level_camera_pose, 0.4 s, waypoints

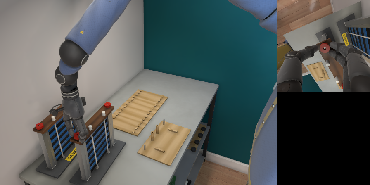R -251 633 735, 0 100 -1, -61 1 79, 35, tips 0 -29 177, 15 28 178, -15 28 178. Base. Camera 907, -1 52 86, 100 2 0
R437658434500600499439501579035t500500500i500500500m500500500 B500500500

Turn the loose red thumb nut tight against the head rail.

R437658434500600499439501580021t500509500i500495500m500493500
